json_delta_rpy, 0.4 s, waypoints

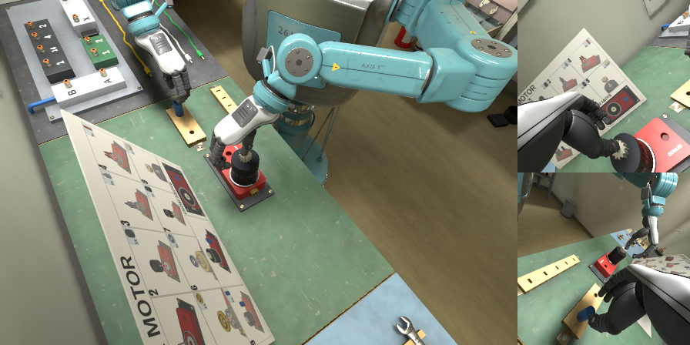R 432 -207 96, 0 0 -100, 43 90 0, 34, tips 15 22 124, 21 71 126, 4 71 125. L 561 14 130, 0 0 -100, -86 51 0, 30, tips 16 -24 125, 24 -69 126, 7 -69 125. Base. Camera 879 171 621, -52 -17 -84, -42 91 8

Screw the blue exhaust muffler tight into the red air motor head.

{"right": {"position": {"x": 2.2, "y": -1.9, "z": -15.0}, "rotation": {"roll": 0.0, "pitch": 0.1, "yaw": 0.0}, "thumb": {"thumb_x": 0.1, "thumb_y": -0.2, "thumb_z": -0.3}, "index": {"index_x": 0.0, "index_y": -0.3, "index_z": -0.1}, "middle": {"middle_x": 0.0, "middle_y": 0.5, "middle_z": -0.1}}, "left": {"position": {"x": -0.9, "y": 0.3, "z": -3.9}, "grip": 0.30, "thumb": {"thumb_x": 2.0, "thumb_y": -1.1, "thumb_z": -1.2}, "index": {"index_x": 0.0, "index_y": -0.1, "index_z": 0.0}, "middle": {"middle_x": 0.0, "middle_y": -0.1, "middle_z": 0.0}}, "base": {"forward": 0.2, "left": 0.0, "turn_left": 0.0}}
